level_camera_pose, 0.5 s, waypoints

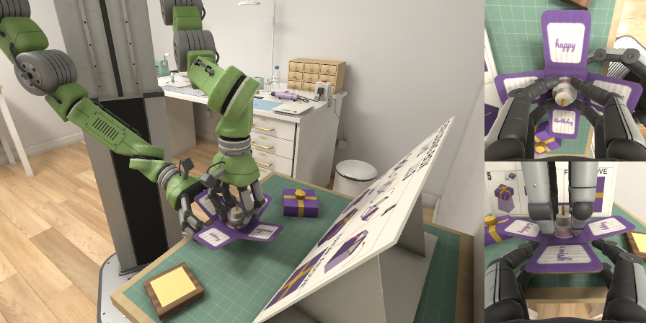R -49 397 499, 76 34 -55, -59 0 -81, 82, tips 18 -49 147, 18 49 147, -18 49 147, -18 -49 147. L -16 365 476, 0 100 0, -81 0 59, 15, tips 19 15 145, 18 -16 145, -18 -16 145, -18 15 144. Base. Camera 1225, 0 45 89, 100 1 0
R488599375576534445441500419082t500500500i500500500m500500500r500500500 L496591369500600500419500559015t500500500i500500500m500500500r500500500 B500500500

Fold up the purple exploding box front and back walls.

R490599373576534445441500419081t501500499i500499499 L496600369500600500419500559000t499496499i501510496m501510497r501493498
